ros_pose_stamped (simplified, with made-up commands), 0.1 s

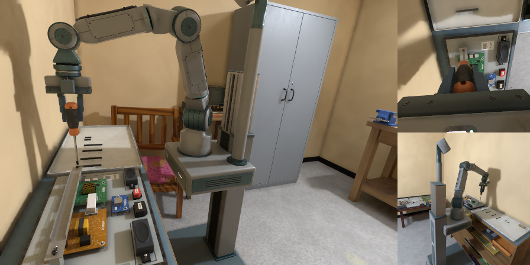R 526 131 232, -1 3 -100, -100 2 1, 31. Base. Camera 434 863 417, -39 -87 -30, -92 38 9
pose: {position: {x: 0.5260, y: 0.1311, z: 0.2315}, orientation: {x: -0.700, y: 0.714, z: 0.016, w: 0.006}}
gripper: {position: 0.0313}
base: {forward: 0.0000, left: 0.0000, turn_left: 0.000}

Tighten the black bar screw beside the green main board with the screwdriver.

pose: {position: {x: 0.5285, y: 0.1314, z: 0.2324}, orientation: {x: -0.854, y: 0.519, z: 0.019, w: 0.006}}
gripper: {position: 0.0219}
base: {forward: -0.0002, left: 0.0000, turn_left: 0.000}
